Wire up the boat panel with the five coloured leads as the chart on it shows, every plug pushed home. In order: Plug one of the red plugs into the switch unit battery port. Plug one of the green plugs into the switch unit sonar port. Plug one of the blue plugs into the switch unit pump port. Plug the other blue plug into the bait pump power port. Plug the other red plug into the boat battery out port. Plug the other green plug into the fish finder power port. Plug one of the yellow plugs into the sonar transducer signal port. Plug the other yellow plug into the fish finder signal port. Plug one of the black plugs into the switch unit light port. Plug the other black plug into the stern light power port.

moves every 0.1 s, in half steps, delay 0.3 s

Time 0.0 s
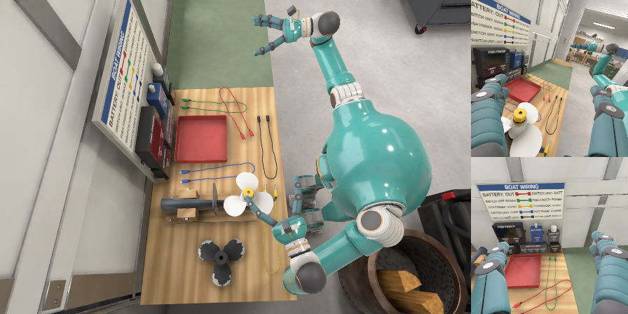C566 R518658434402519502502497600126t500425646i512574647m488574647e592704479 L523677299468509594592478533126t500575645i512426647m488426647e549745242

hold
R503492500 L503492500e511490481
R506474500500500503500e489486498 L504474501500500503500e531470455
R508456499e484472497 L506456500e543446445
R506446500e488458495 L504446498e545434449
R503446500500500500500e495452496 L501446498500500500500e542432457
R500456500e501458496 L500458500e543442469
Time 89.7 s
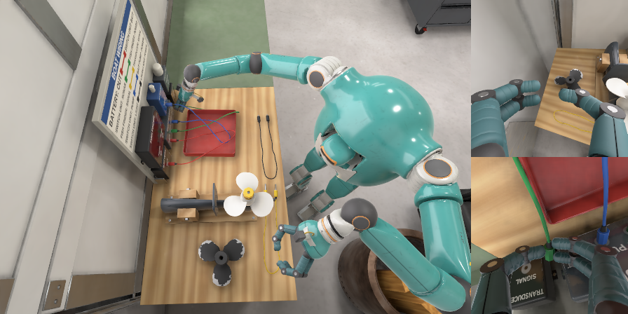C566 R431754431461592499470486406009t500486629i512511630m488513631e522716458 L523679258430564467478525594025t500522629i512479630m488479630e621666233

R535464515
R556442512499498502500
R569428499499496504500
R575418481498494509500i500488492m500485491
R574416464498492511500t500517488i500486490m500483489
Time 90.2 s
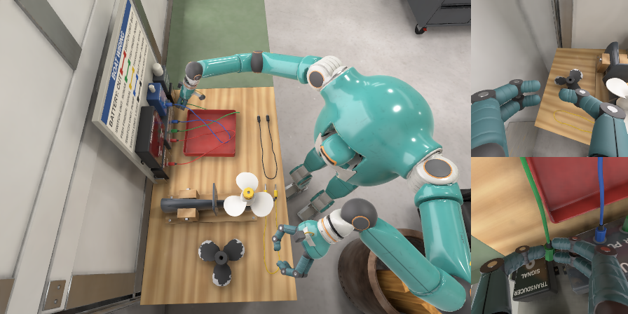C566 R434750432461592499470486406009t500486629i512511630m488513631e524716461 L523679257430564467478525594025t500522629i512479630m488479630e621666233

R570420447498492514500t500518486i500484489m500482488
R563424430499492520500t500519485i500483488m500481487e500498500
R551432417499492520500t500522485i500481488m500478487e484484494
R542440406498492517500e470454495
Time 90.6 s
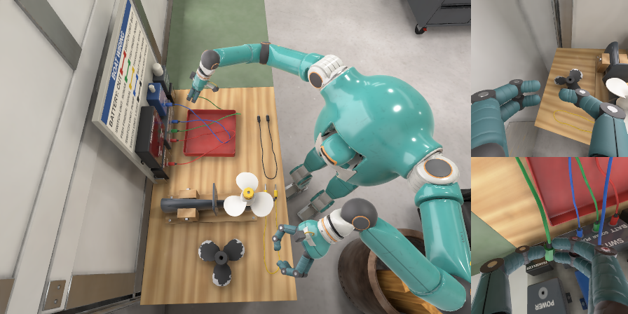C566 R450733428455589496475483405008t500486629i512511630m488513631e531713470 L523679258430564467478525594025t500522629i512479630m488479630e621666233

R531452397498490511500
R519460389497486503500e441438464
R503470386497484495500t500521484m500479486e437414456
R490482393496486486500t500522483i500481486m500478485e438434443
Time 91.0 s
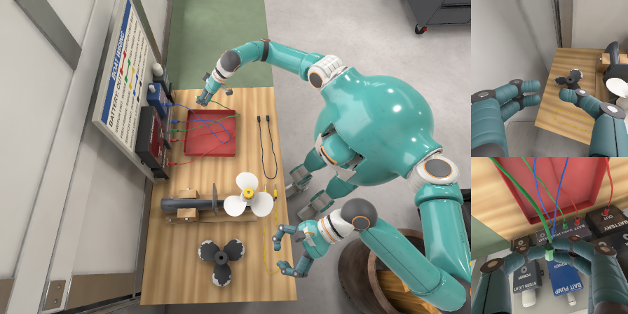C566 R461718411443582493483479404008t500486629i512511631m488512631e529708470 L523679258431564467478525594025t500522629i512479630m488479630e621666233

R474496393494484479500e435484417
R461512389494482476500e436518394
R445520396494482479500t500520485i500483488m500480487
R433530407494484482500t500522483i500481486m500478485
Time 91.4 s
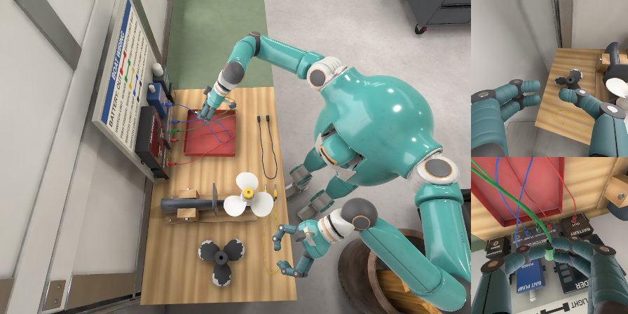C566 R463711387445583486492478403008t500486630i512511631m488512632e515693460 L524678258430564467478526594025t500522629i512479630m488479630e621665233

R425546424495488488500
R419550443497492495500
R430544465
R445532484499498502500
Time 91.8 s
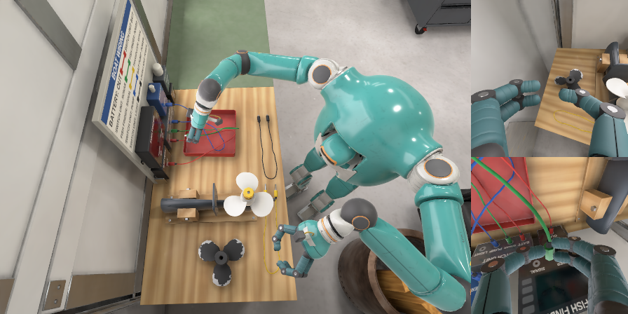C566 R452716364463590477500475403008t500486630i512511631m488512632e503697438 L523679258431564467478525594025t500522629i512479630m488479630e621666233

R466518497
R486508501t500521484i500481487m500479485
Rt500518487i500484489m500481488
Rt500516489i500486490m500483489
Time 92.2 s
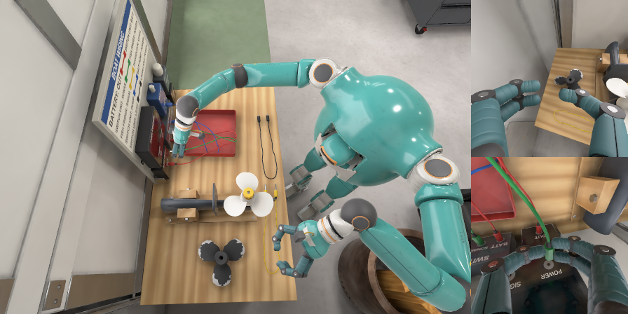C566 R437725355467591475504474403008t500486630i512511631m488512632e500699425 L523679257431564467478525594025t500522629i512479630m488479630e621666233

hold
R492502501
R482504500
R477506499
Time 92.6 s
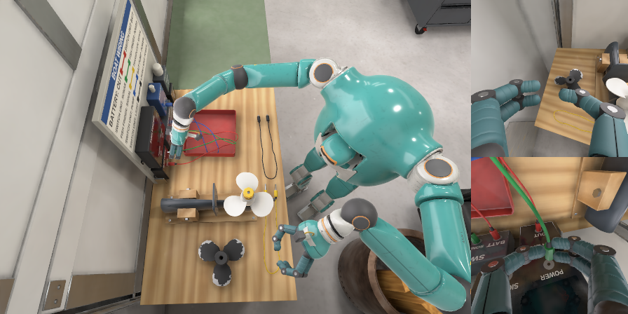C566 R436726355466590474504474404008t500486630i512510631m488512632e500700424 L523679258430564467478525594025t500522629i512479630m488479630e621666233

R477506499499502502500
R476506500
R476504500
R474500499
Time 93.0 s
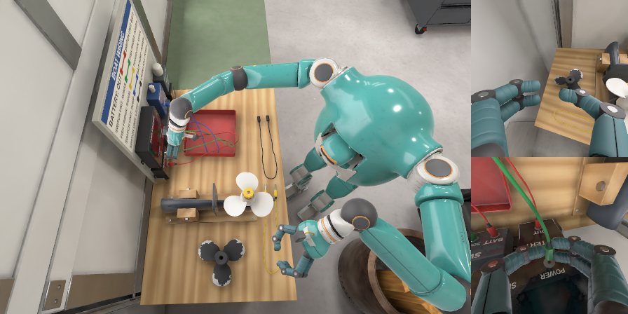C566 R432726355466590474504474404008t500486630i512510631m488512632e500699422 L523679257430564467478525594025t500522629i512479630m488479630e621666233

R474500499
R472500499t500518488i500484489m500481488
R470500501t500520486i500483488m500480486
R470498501t500522483i500482488m500479487
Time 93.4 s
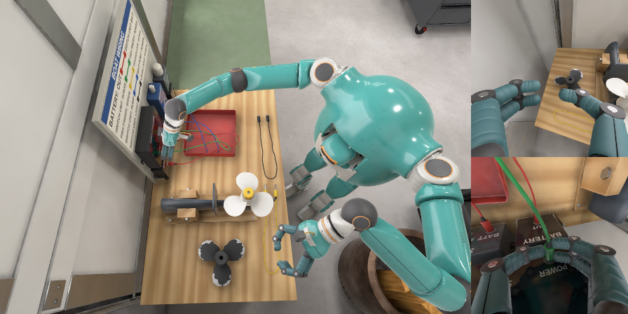C566 R427727355466590474503474404008t500486630i512510631m488512631e499698419 L524679258430564467478525594025t500522629i512479630m488479630e621666233

hold
R477498502
R485498502
R486498501
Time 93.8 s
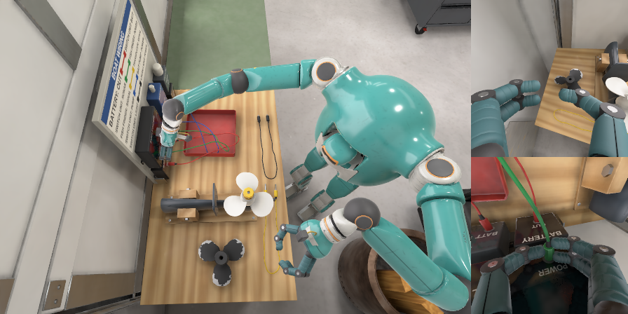C566 R426727355467591474504474403008t500486630i512510631m488512631e499697416 L525678258430564467478525594025t500522629i512479630m488479630e621666233

R486498501
hold
hold
Rt500515490i500488493m500487493
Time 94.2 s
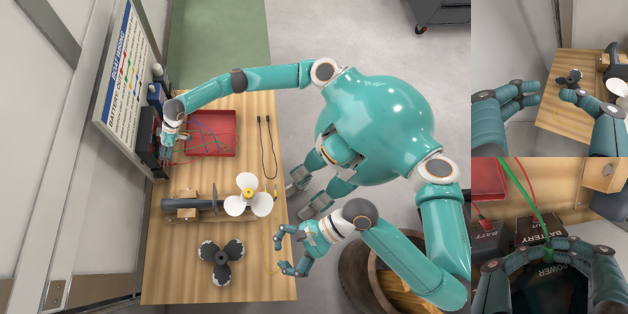C566 R426727355466590474503474404008t500486630i512510631m488512631e499698417 L524679258430564467478525594025t500522629i512479630m488479630e621666233

Rt500503499i500498499m500497499
Rt500499500i500501500m500501500
Rt500497500i500503500m500503500
Rt500496500i500504500m500504500
Rt500494499i500506499m500508500
Rt500492500i500510499m500511501
Rt500496500m500512502
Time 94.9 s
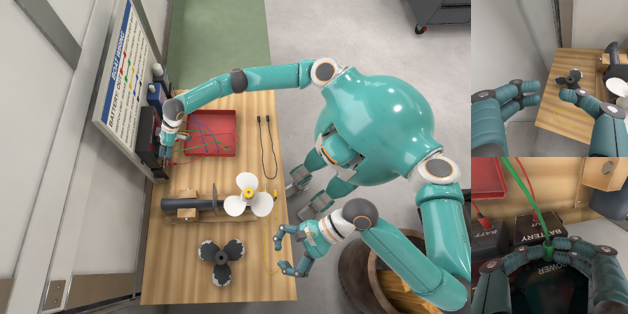C566 R425727355465590474503474404011t500484630i512513631m488512631e499698417 L524679258430564467478525594025t500522629i512479630m488479630e621666233

Ri500504500m500512502
Rt500501500m500511503
R500494500i500499500m500510503
R516482503
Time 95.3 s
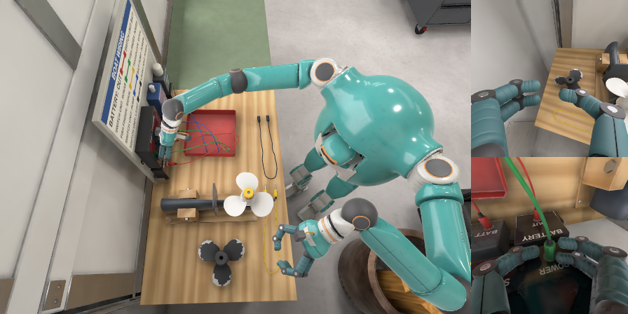C566 R425728356465590474503474404025t500477629i512521630m488517628e499698417 L524679258430564467478525594025t500522629i512479630m488479630e621666233

R539470507499500502500m500505502
R563454510498502509500m500498500
R576442510496504517500m500494499
R583434506493504523500
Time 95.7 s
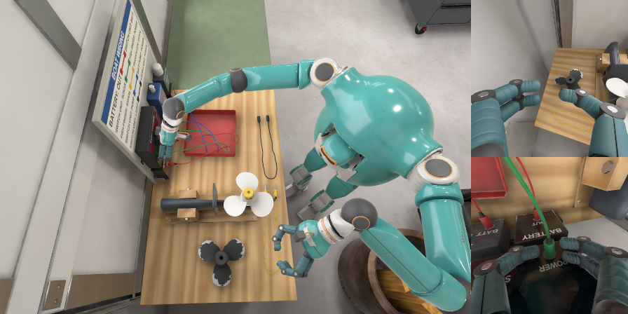C566 R426726356465590474503474404029t500478629i512522630m488526631e499697419 L523679257430564467478525594025t500522629i512479630m488479630e621666233

R584432501492506527500
R579430497491506532500m500498500
R569436494491506532500
R549446495493504523500
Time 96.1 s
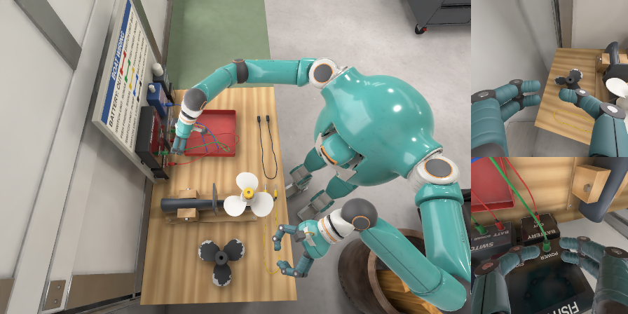C566 R441714357454584472505471404027t500478629i512521630m488523631e502698432 L523679258430564467478525594025t500522629i512479630m488479630e621666233

R528460495495502515500
R510480498
R503496500500500503500
hold
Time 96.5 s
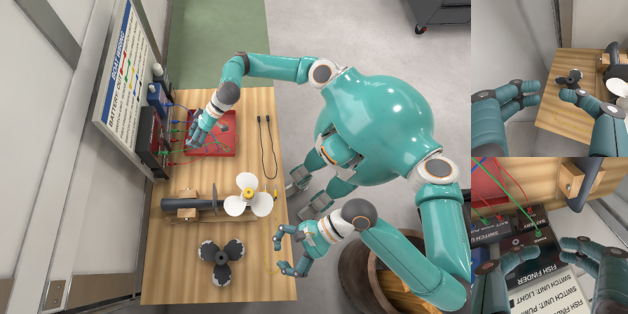C566 R456699356435570470508466406026t500478629i512521630m488521631e503696438 L524679258430564467478525594025t500522629i512479630m488479630e621666233

hold
B500499500
B497496500
B494490500
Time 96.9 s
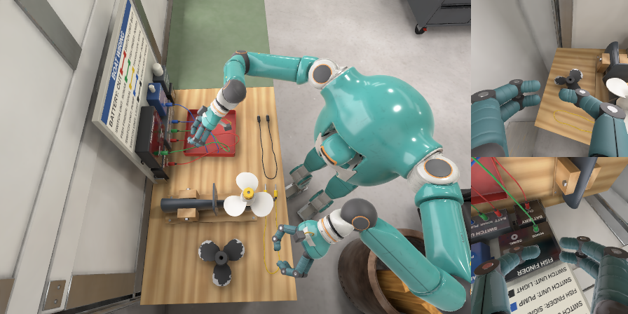C566 R457697356432567469509466406026t500478629i512521630m488521631e503695438 L523679258430564467478525594025t500522629i512479630m488479630e621666233

B490484499
B487478499
B484473499
B482469500
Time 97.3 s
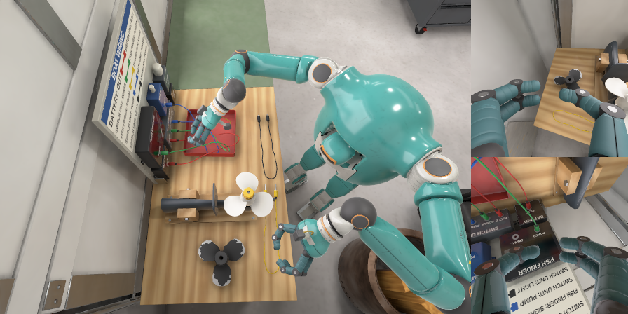C566 R457697358433567470509466406026t500478629i512521630m488521631e503695440 L523679259430564467478525594025t500522629i512479630m488479630e621666236

B480467500
B479466499
B479465499
B480465499
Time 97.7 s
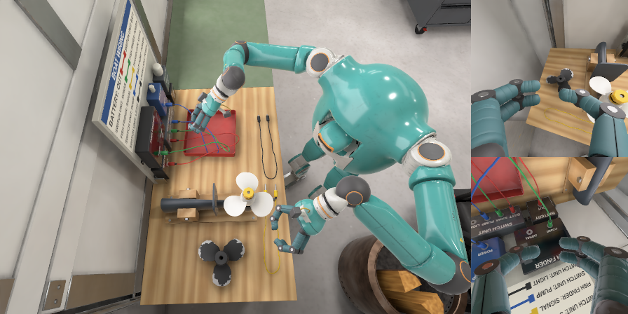C566 R457697371432567470508466406026t500478629i512521630m488521631e503695454 L523679273430564467479525594025t500522629i512479630m488479630e620666249

B481467499
B482470499
B484473500
B486477500
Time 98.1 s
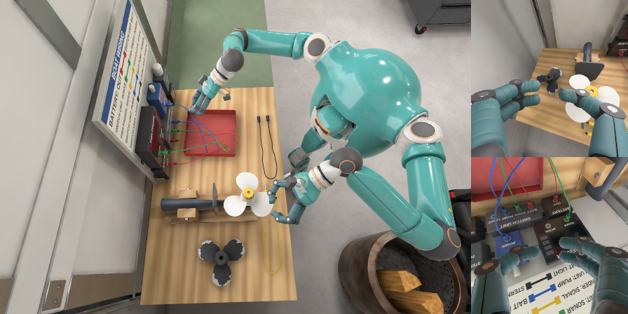C566 R456697390432567470508466406026t500478629i512521630m488521631e503695472 L522679291430564467479525594025t500522629i512479630m488479630e619666266

B489483500
B493489499
B497495500
hold
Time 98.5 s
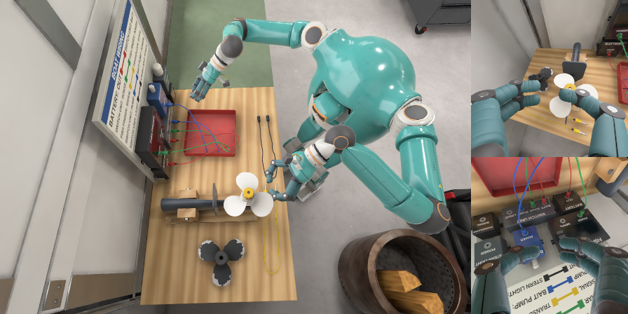C566 R456697404432567470508466406026t500478629i512521630m488521631e502695486 L521679306430564467479525594025t500522629i512479630m488479630e618666281

hold
hold
hold
L506504505494506492500
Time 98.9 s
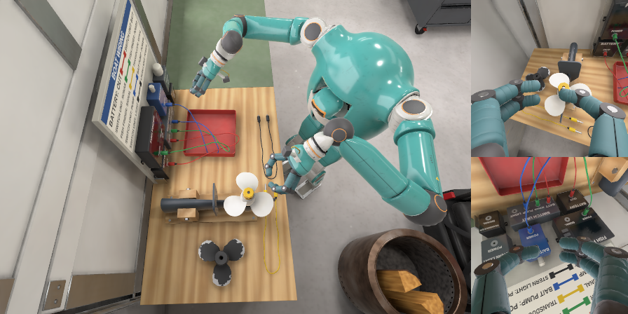C566 R455697408432567470508466406026t500478629i512521630m488521631e502695490 L521679309430564467479525594025t500522629i512479630m488479630e618666284

L512512508486514483500
L521528513478522473500
L530546518472530465500
L537564524470536461500
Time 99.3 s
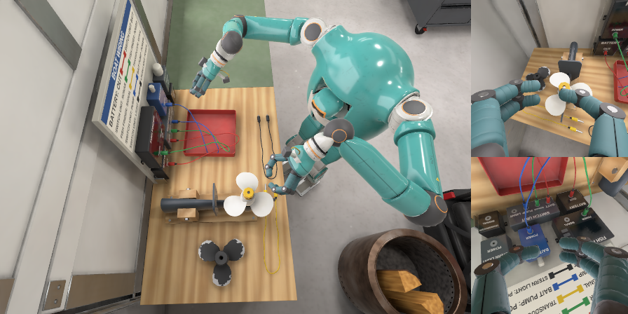C566 R455697408432567470508466406026t500478629i512521630m488521631e502695490 L522679309431565467481528594025t500522629i512479630m488479630e618665284

L543576527471540457500
L546586529474542456500
L548592531476542458500
L548596531477544459500
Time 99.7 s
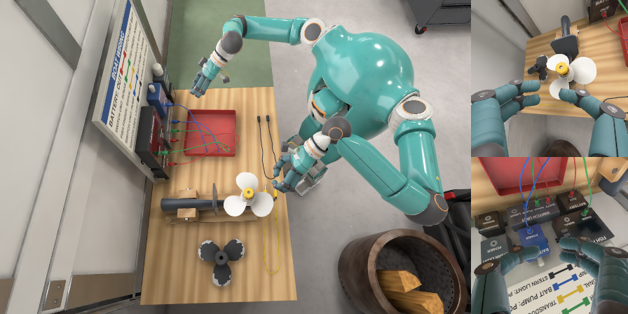C566 R455697408432567470508466406026t500478629i512521630m488521631e502695490 L528689313441574468510547588025t500522629i512479630m488479630e618665284

L546596529480544459500
L543596530483546459500
L540598527486548458500
L534600525487548460500e478528504
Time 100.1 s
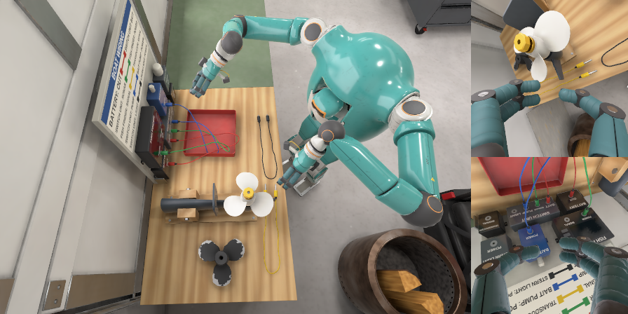C566 R455697408432567470508466406026t500478629i512521630m488521631e502695490 L539709320456584469552552567025t500522629i512479630m488479630e617668284

L527600521489550458500
L511596515493552459500
L492590506496550462500
L464578493495540472500
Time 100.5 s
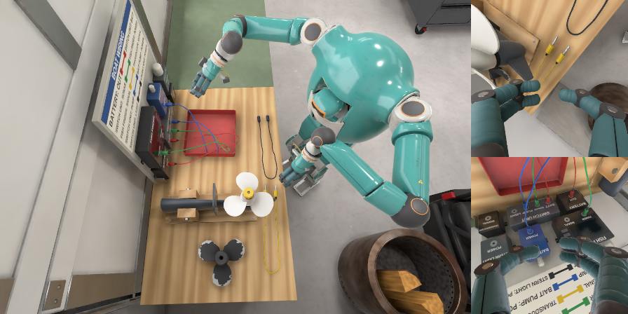C566 R455697408432567470508466406026t500478629i512521630m488521631e502695490 L548731326472592471585537536025t500522629i512479630m488479630e613675284

L442562481499526483500
L440538477499512492500
L453518481
L475506489
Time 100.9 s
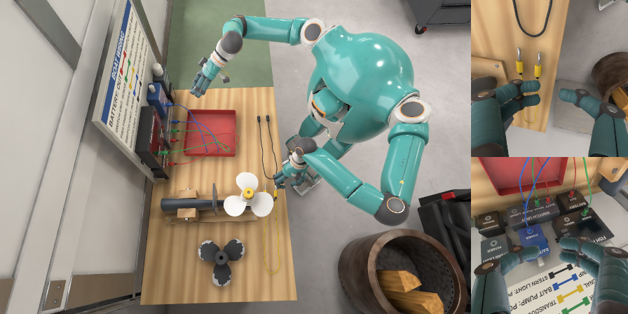C566 R456697408432567470508466406026t500478629i512521630m488521631e502695490 L547750327488596474599513501025t500522629i512479630m488479630e605683288

hold
hold
hold
L506514500502504501500
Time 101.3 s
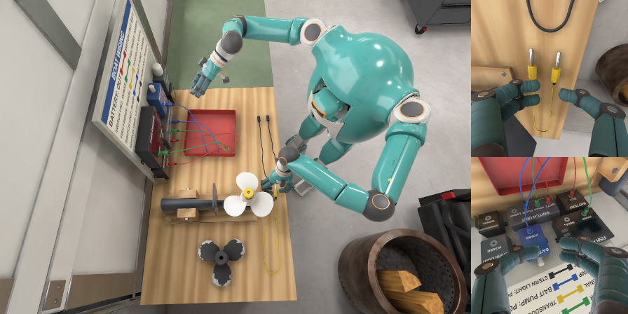C566 R455697408432567470508466406026t500478629i512521630m488521631e502695490 L537756324491596474600508496025t500522629i512479630m488479630e600686291

L511530496502508501500
L512540495
L507542498
L503540500500502500500
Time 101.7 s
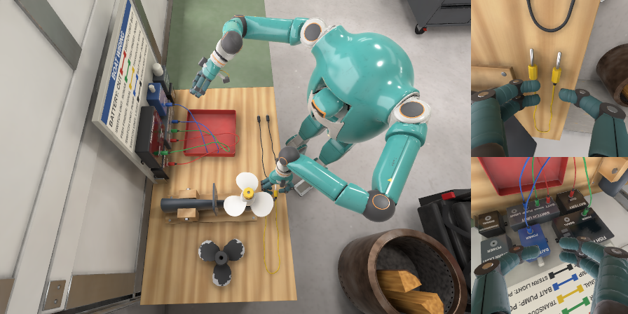C566 R455697408432567470508466406026t500478629i512521630m488521631e502695490 L537757324490596475599509495025t500522629i512479630m488479630e600686290

L502534501
L501520498
Li500499502
L503516500
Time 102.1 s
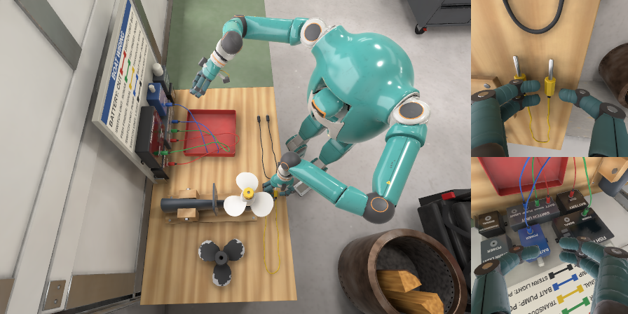C566 R455697408432567470508466406026t500478629i512521630m488521631e502695490 L539766323489596475599509492025t500522629i512479630m488479630e602691290

Li500499503
hold
L507512501i500499503
L509508502i500499503
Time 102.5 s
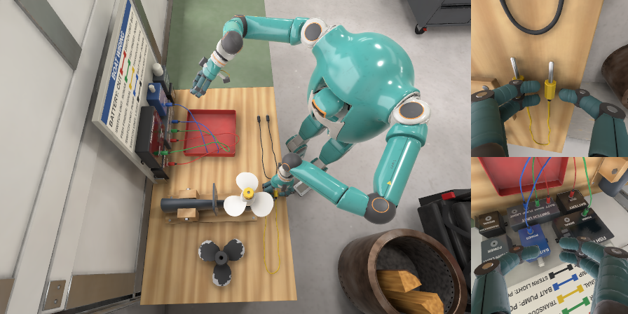C566 R456697408432567470508466406026t500478629i512521630m488521631e502695490 L539766323486596476599512492025t500522629i512480629m488479630e603691290

Li500500503
hold
L503508503498500496500
Li500502501
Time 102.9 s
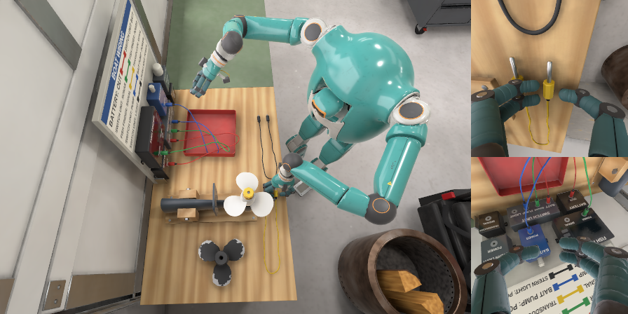C566 R456697408432567470508466406026t500478629i512521630m488521631e502695490 L540766323486596476599512492026t500522629i512478631m488479630e603691289

hold
Li500501500
L498506499
hold
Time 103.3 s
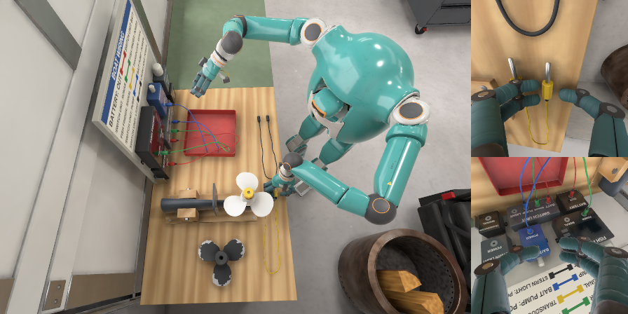C566 R456697408432567470508466406026t500478629i512521630m488521631e502695490 L540766324487596476599512492026t500522629i512479632m488479630e603691289

Lt500498500i500504499m500502500
Lt500495500i500506499m500505500
hold
Li500505500m500504501
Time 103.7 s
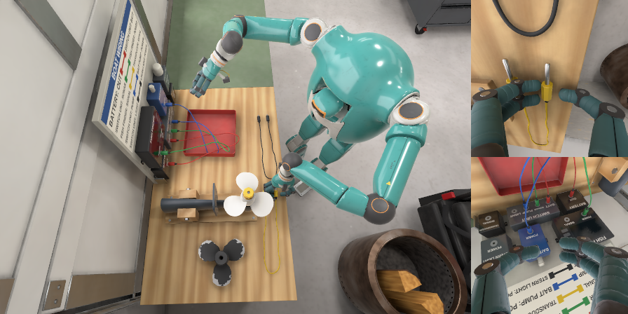C566 R456697408432567470508466406026t500478629i512521630m488521631e502695490 L540767323487596476599511492025t500522629i512481631m488479630e603692290

Lt500497500i500505500m500505500
Li500505500m500505500
Lt500502500i500499500m500505500
Lt500499499i500502499m500501499
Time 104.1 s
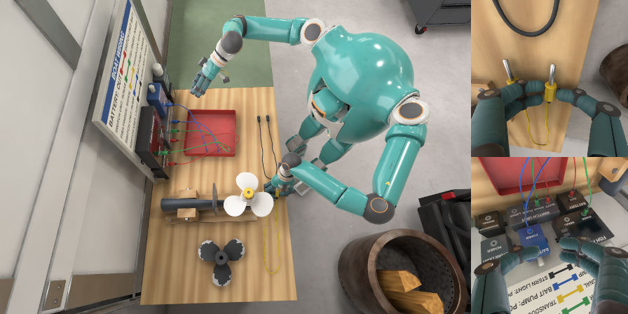C566 R455697408432567470508466406026t500478629i512521630m488521631e502695490 L540767323488596475599510492015t500517629i512486630m488484630e602692290

Lt500489493i500509495m500508495
Lt500480487i500515491m500514491
L500500500t500478485i500518489m500517489
L500488500t500480486
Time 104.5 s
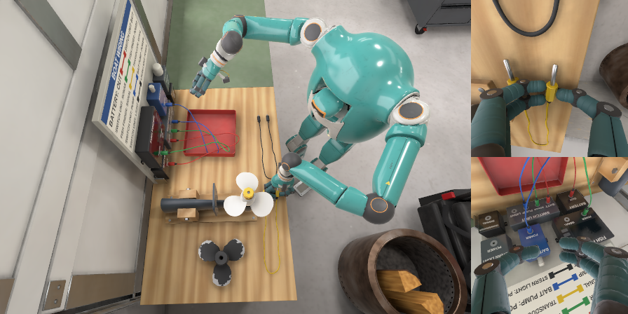C566 R455697408432567470508466406026t500478629i512521630m488521631e502695490 L540767323488596475599510492013t500518629i512487630m488488631e602692290

L500474500t500479486i500519489m500519489
L500462500
L499456502t500479485m500519488
L500460503
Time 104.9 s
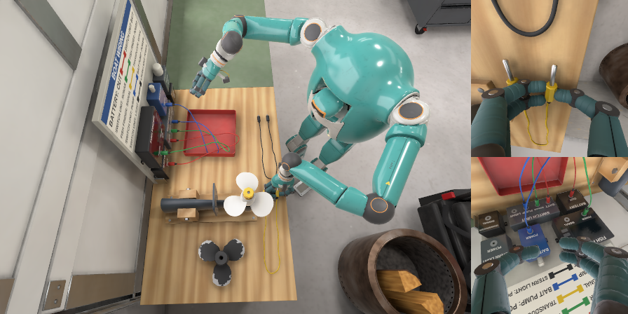C566 R455697408432567470508466406026t500478629i512521630m488521631e502695490 L540766323488596475599510492009t500515628i512489630m488488630e603691290

L500468500
L500482500
hold
hold
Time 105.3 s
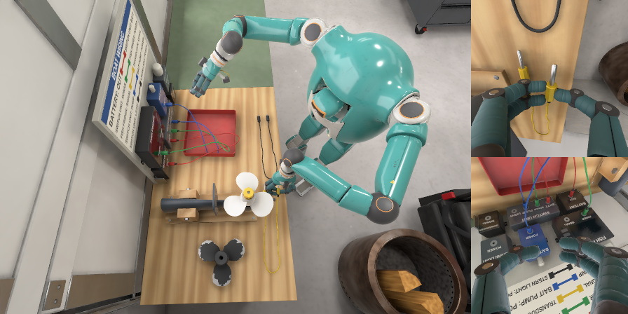C566 R455697408432567470508466406026t500478629i512521630m488521631e502695490 L540758323488596475599510492009t500514629i512489630m488488631e603686289

L500498521
L499496547
L494496574500496500500
L491494593500492500500
